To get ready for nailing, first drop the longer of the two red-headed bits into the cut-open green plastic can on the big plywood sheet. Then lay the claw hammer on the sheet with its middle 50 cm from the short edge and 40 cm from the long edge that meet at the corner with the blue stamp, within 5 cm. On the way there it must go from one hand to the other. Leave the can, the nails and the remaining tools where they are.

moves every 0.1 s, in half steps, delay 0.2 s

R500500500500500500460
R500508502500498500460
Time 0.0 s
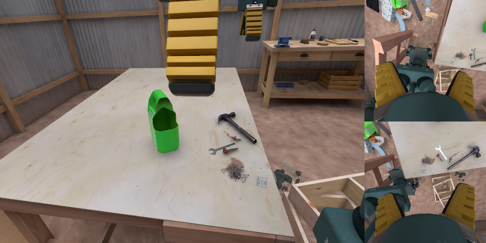C530 R542518392500600500514500599087e614475347 L502514301500600500515500599087e556478238

R501518506500498500460
R503542514500494500460
R502566522500490500500
R501588526500486500500
R502598530500484500500
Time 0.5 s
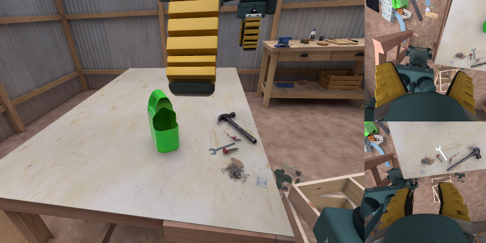C530 R543524394500600500511500599049e614475347 L502514301500600500515500599087e556478238

R504604532500482500500
R504604532500484500500
R504604532500484502500
R502604532502484502500
R503606534502482500500
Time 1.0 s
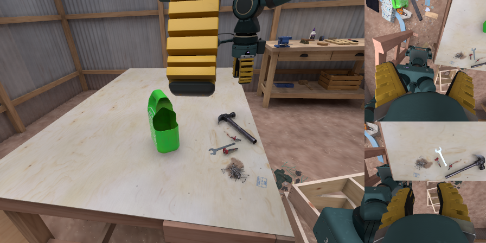C530 R543550402500600499497501600047e608476352 L502514301500600500514500599087e556478238

R502606532500482500500
R504606532500484500500
R504606532500484502500
R505604534502482502500
R503606534502482500500
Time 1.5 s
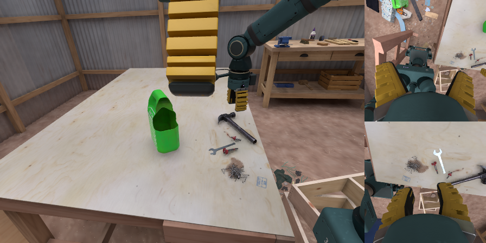C530 R544578410500600499482501598047e596481361 L502514301500600500515500599087e556478238

R502606532500484500500
R502606532500484500500
R502598530500484502500
R501590528500486502500
R502572522502488502500
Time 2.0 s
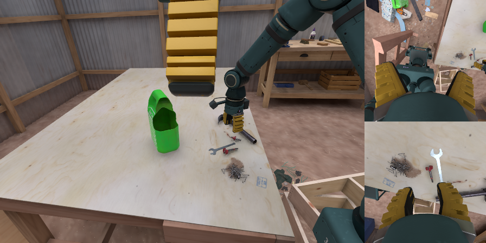C530 R545606419501600499467501594047e583493374 L502514301500600500514500599087e556478238

R501546514502492500500
R500522508
R501508504500498500500
hold
R500502500
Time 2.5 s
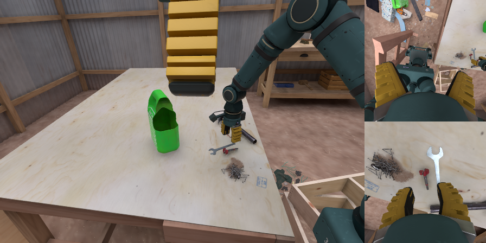C530 R545619423500600500460500591047e577503382 L502514301500600500515500599087e556478238

hold
hold
hold
R498510498
R493526495
R484550493
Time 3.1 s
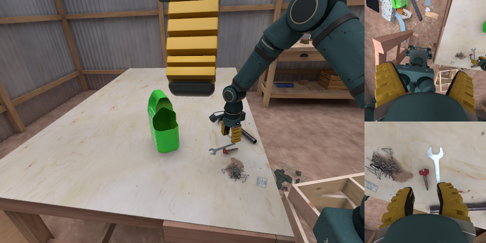C530 R545620423500600500459500591047e577504383 L502514301500600500514500599087e556478238

R480568492
R484570493
R493560495
R498544498
R500530500
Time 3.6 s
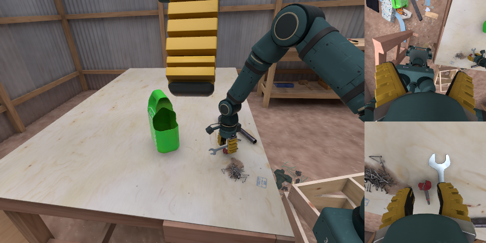C530 R542634421501600500459501591047e571512387 L502514301500600500515500599087e556478238

R500514500
hold
R502504498500500500500
R502504500500500500460
R500504500498500500460
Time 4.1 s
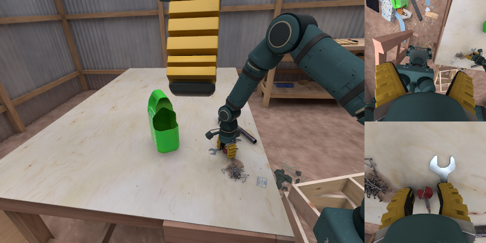C530 R541639421500600500459500591047e569517389 L502514301500600500514500599087e556478238

R500504500498500498460
hold
hold
R502504498498500500460
hold
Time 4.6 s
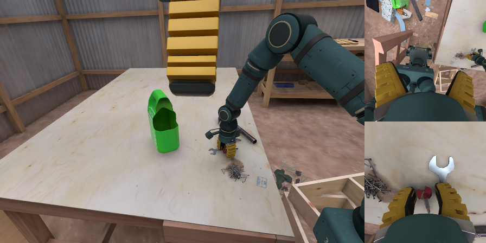C530 R541639421500600500459500591029e569517389 L502514301500600500515500599087e556478238

R502502500500500500500
hold
hold
R500488500
R500470500
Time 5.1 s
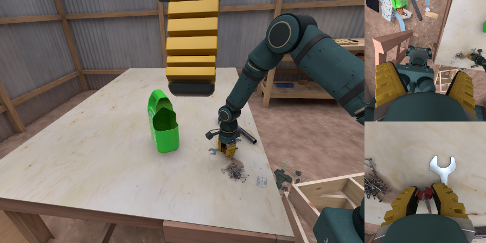C530 R541639421500600500459500591026e569517389 L502514301500600500514500599087e556478238

R496442499503502504500
R489422498504506509500
R477426498508512519500
R467446496509518527500
R462466495512520532500
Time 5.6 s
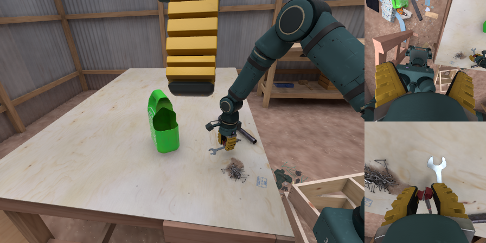C530 R540627421495600502462496592025e573509385 L502514301500600500514500599087e556478238

R463474497512520532500
R465476497512520532500
R463476497512520532500
R463476497512520532500
R463476497514520532500
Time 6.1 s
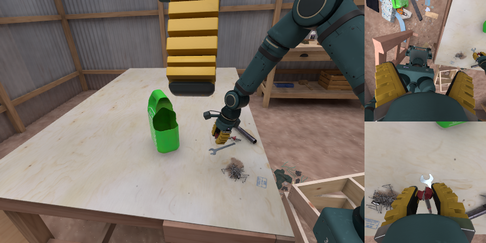C530 R531618420470594516483478596025e580502382 L502514301500600500514500599087e556478238

R462476495514520532500
R462476495512520532500
R462476495513520534500
R463478497513520534500
R463478497514520532500
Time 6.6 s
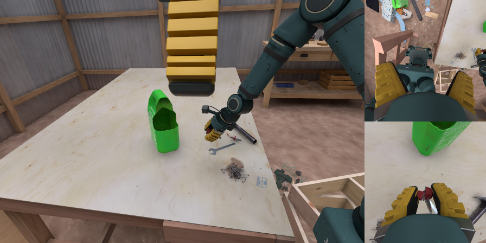C530 R521612419449579534508465593025e584501383 L502514301500600500514500599087e556478238

R462478495514518532500
R462476495514520532500
R465476497512520532500
R462476495512520532500
R463476497514520532500
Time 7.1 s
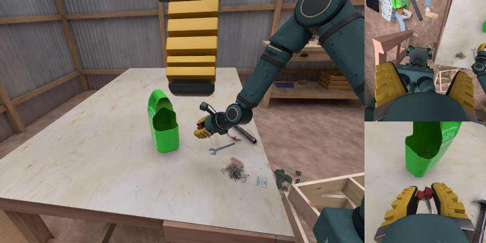C530 R511606418437557552536461585025e583504385 L502514301500600500514500599087e556478238

R463478497514520532500e474534515
R463478497514520532500
R463478497513520534500
R462476495512520532500
R465478497514520532500
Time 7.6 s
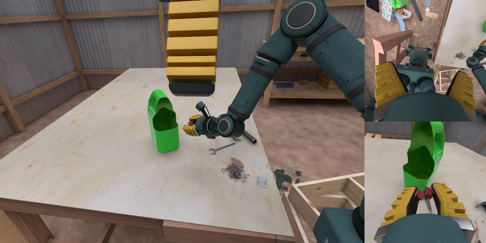C530 R501600417435531569561466572026e576511388 L502514301500600500514500599087e556478238

R463478497514520532500
R463480499514520532500
R461478497512520532500
R463480499512520532500
R463480499514520532500
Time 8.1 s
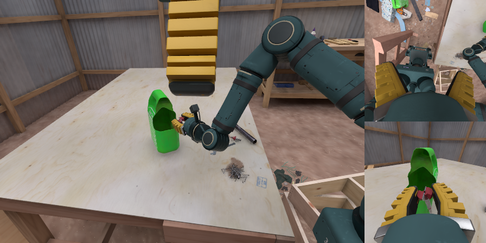C530 R492594417443505582580479556026e566521389 L502514301500600500515500599087e556478238

R467482500514520530500e463548499
R469484498511516526500
R480490500508512521500
R487494498505508513500
hold
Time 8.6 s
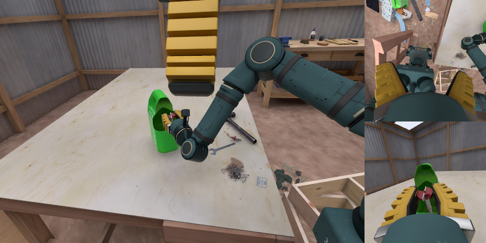C530 R483589417460482590591497540026e556532389 L502514301500600500515500599087e556478238

R498498500
hold
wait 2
R496500511
R492500522
R487506535
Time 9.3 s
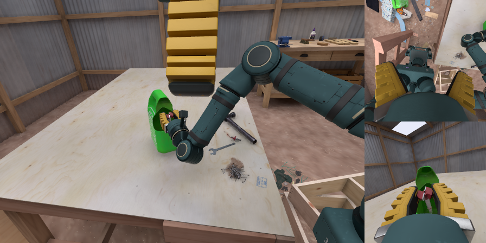C530 R482589416463480591592500538026e553535388 L502514301500600500514500599087e556478238

R484516542
R485528538
R489538529
R490544522
R490542522
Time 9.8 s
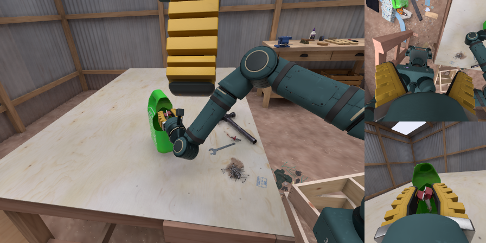C530 R479592425463479591593500538026e553539389 L502514301500600500514500599087e556478238

R491536518
R494528513500500500512
R499514506
hold
hold
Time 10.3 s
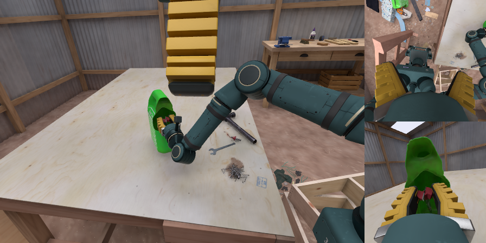C530 R476602430463479591593500538026e550548389 L502514301500600500515500599087e556478238

hold
hold
hold
hold
hold
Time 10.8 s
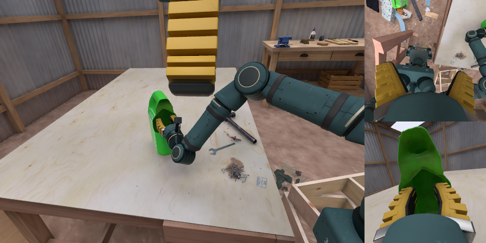C530 R476602431463479591593500538036e550549389 L502514301500600500514500599087e556478238

hold
hold
R504496489
R509492474e505494503
R521486451
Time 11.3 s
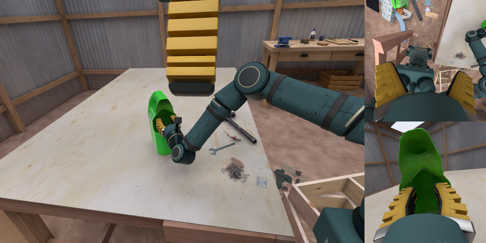C530 R476602430463479591593500538036e550548389 L502514301500600500514500599087e556478238

R535482440496500499500
R557480458485500495500
R576484493473502489500
R586492524465502487500
R583498539463502487500
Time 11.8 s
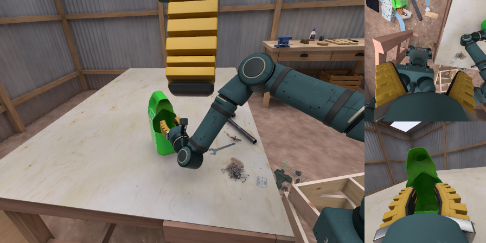C530 R484599420462484591592500538036e554541390 L502514301500600500515500599087e556478238

R578504546463500487500
R577508552462500485500e583438508
R574510557465502487500e578446505
R573514559463502487500
R571518560462500485500
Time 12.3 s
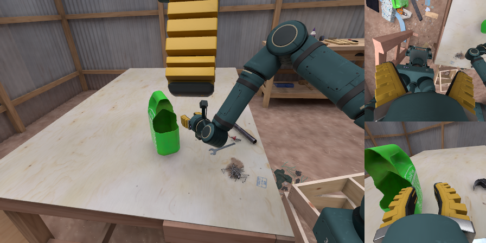C530 R505598429463519591593501538036e574522394 L502514301500600500514500599087e556478238

R572520563462500485500
R568522566463500487500
R567524570462502485500
R562526569462500485500
R560524566465500487500e514494499
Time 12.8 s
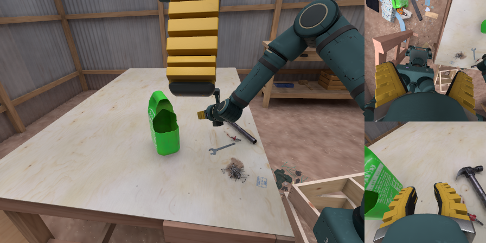C530 R523603445468551580593501536036e589512393 L502514301500600500514500599087e556478238

R549518554471500489500e502498500
R532512537480500492500e489500498
R524512530482500493500
R524512528482500493500
R524510528485502495500
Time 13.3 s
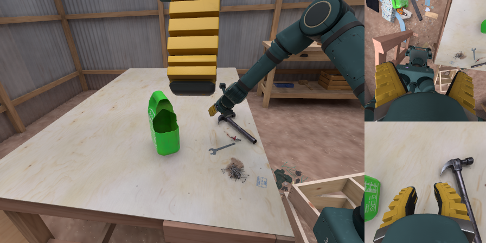C530 R537609461476574563593500536036e591510392 L502514301500600500515500599087e556478238

R521508524489502496500
R519508523491500496500
R519508523489500496500
R519508523487500494500
R518508521489500494500
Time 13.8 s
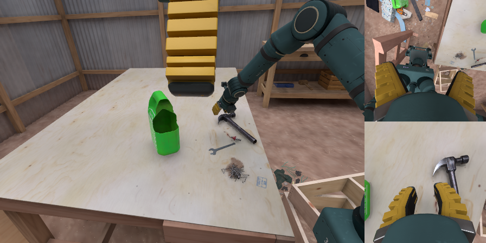C530 R542611468479582554594500535036e587512392 L502514301500600500514500599087e556478238

R518508521489500494500
R530514537480500494500
R546520558471500489500
R558522568467500488500
R548520560469500490500
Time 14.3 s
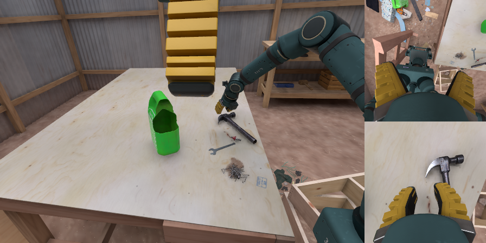C530 R548613474484589543594500535036e598521399 L502514301500600500515500599087e556478238

R537514544476500490500
R521508526485500495500e494560511
R513504516493500497500
hold
R500500502
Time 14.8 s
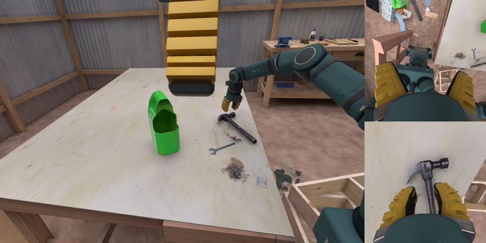C530 R559618488492598520594501534036e601543407 L502514301500600500515500599087e556478238

hold
hold
R500510498
R501524494
R502546489502498500500
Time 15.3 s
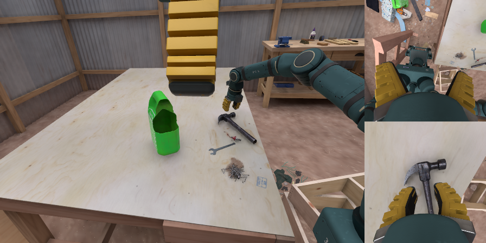C530 R560618489492598520594500534036e601545408 L502514301500600500515500599087e556478238

R504560487
R501566494502498502500
R499562504
R496550513
R493538516
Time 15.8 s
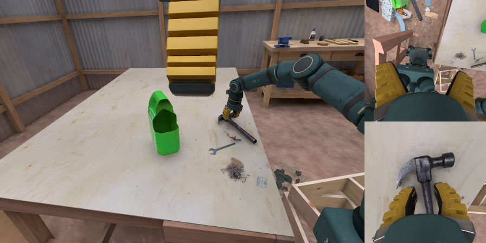C530 R560631487492597521593500536036e602549408 L502514301500600500514500599087e556478238

R491520518
R493510518
R496502511
hold
hold
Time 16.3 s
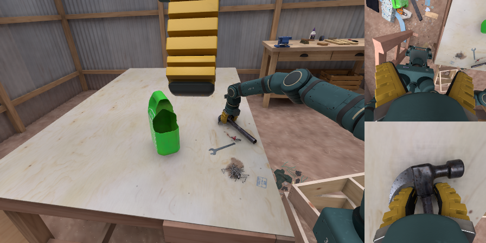C530 R559638491492597521593500536036e597561409 L502514301500600500515500599087e556478238

R500500502500500500464
hold
R500500500
hold
hold
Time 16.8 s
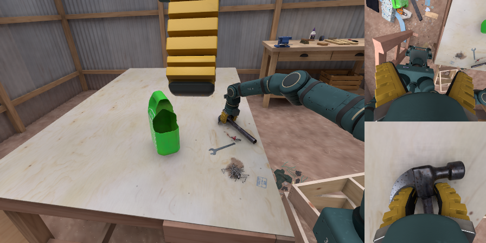C530 R558639491492597521593500536036e596563409 L502514301500600500514500599087e556478238

hold
hold
hold
R498490500 L498506502500504500463
R498474500 L497512505500510500500
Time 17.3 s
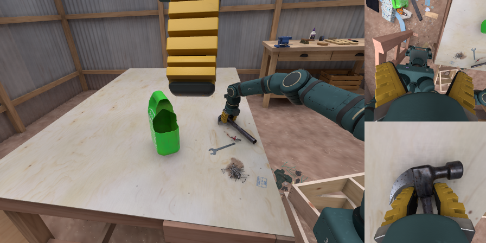C530 R558638491492597521593500536030e596562409 L502514301500600500515500599087e556478238

R497442496 L493524507500520500500
R493418485502504500500 L489534508500528500500
R473424454502516500500 L488544511500534500500
R452454424500526500500 L485548515500538500500
R442482403500532500500e482408481 L485550515500540500500
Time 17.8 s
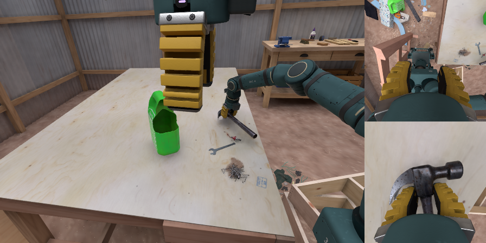C530 R557627489492597522594500533030e598554409 L500520303500600500530500595052e555479238

R442490401500536500500e465418476 L485550515500540500500
R442492401500536500500e457434476 L487550515500538500500
R442492401500536500500e452444475 L487548515502538500500
R444494401498536500500e451450471 L487548515502538500500
R445490399500536500500 L484548513500538502500
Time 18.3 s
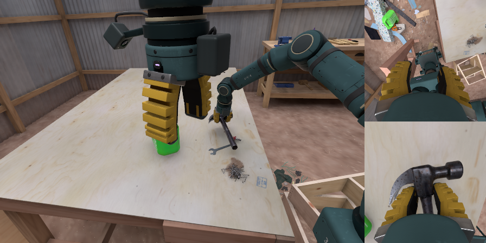C530 R543624464499597523600500503030e594531403 L497533308500600499561500579051e549482241

R447490396500536500500 L485550515500540502500
R447490396500536500500 L487550515500540500500
R449492396500536498500 L487548515500540500500
R453494395500534498500 L487548517500538500500
R455494395500534500500 L485550515500538500500
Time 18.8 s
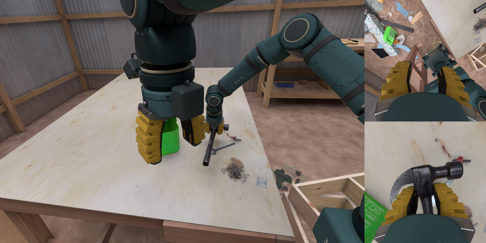C530 R529623438506597522596501471030e581520395 L493546312500600500585500553051e543486244

R457496394500534500500 L485550515502538500500
R458498392500534500500 L487548515502540500500
R462502391500534500500 L487548515500540502500
R466504388500534500500 L487548517500540502500
R469508392500532498500 L485548515500538500500
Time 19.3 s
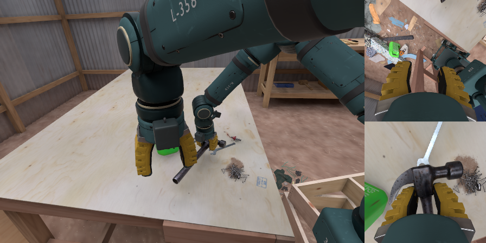C530 R518623411513597519582500442030e570514387 L489559316501600500598499520051e536492247

R471512392500532500500 L485548515500538500500
R473514393500532500500 L487548515500538500500
R476520397500530500500 L489550514500538500500
R478528409500526500500 L487550515500538500500
R487538443500516500500 L485548517502538502500
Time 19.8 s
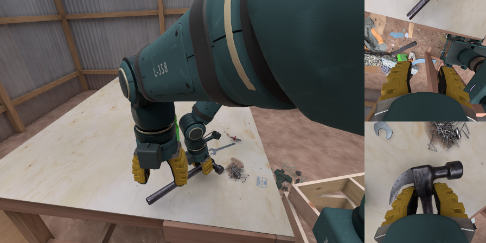C530 R510627382518597514561500421030e558514379 L485572320500600499599500484051e530499251

R495544476 L485548517502538502500
R502538498 L487548515500538500500
R500524500 L487548517500538500500
R500508502 L487548515500538500500
R500500500 L487548515500538500500
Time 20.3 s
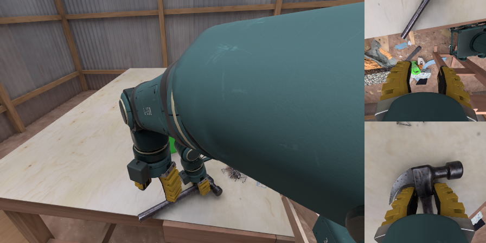C530 R508637372519597512553500415030e548521376 L481585324500600500587500451051e523508255

L487548515500538502500
L487550517500540502500
L487546515500538500500
L488540513500532500500
L491528508502522500500
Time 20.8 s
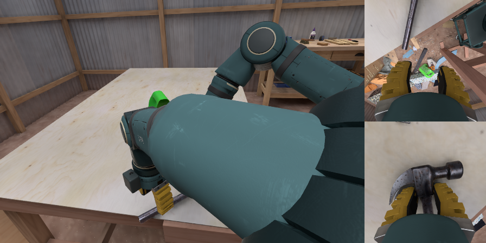C530 R508638372519597512553500415030e548522376 L478597329500600500565500424051e518518260

R500502500500502500513 L495518505502514500500
L496508503500508502500
hold
L500500502500500500500
hold
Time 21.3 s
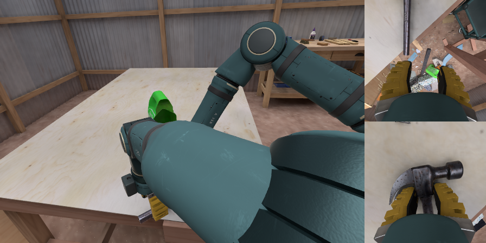C530 R508638372519597512552500415032e548522376 L476603330500600500552500415051e516525262

hold
hold
hold
R491494494
R479486488
R475456487
